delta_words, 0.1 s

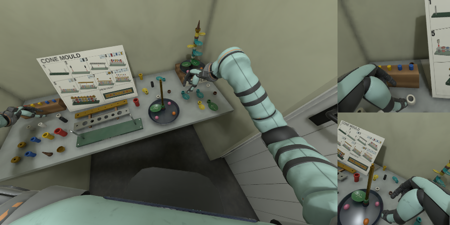R 76 355 371, -40 91 -13, -31 0 95, 19, tips 13 18 105, 13 61 105, 5 37 62. L -684 494 332, 36 84 41, 75 0 -66, 22, tips 13 -16 105, 12 -63 106, 5 -36 62. Base. Camera 573, -1 83 56, 100 1 0

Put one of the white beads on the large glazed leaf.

R right 0 tipaway 0 open 1t500500500i500500500m500500500 L left 7 down 21 away 3 tipnear 1 ccw 3 tipleft 1 open 1t500500500i500501500m500500499 B500500500
